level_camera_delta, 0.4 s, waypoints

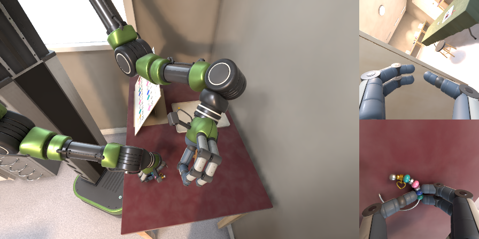R -101 732 283, -4 100 -3, -82 -5 -56, 6, tips 0 -12 128, 12 11 130, -12 11 130. L 27 319 105, -25 12 -96, -38 90 21, 16, tips 0 17 129, 12 -16 130, -12 -16 130. Base. Camera 732, 2 77 64, 100 -2 0

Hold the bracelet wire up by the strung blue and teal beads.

R500501500500500500494t500504498i500496498m500497498 L500500500500500500501t500500500i500500500m500500500 B500500500
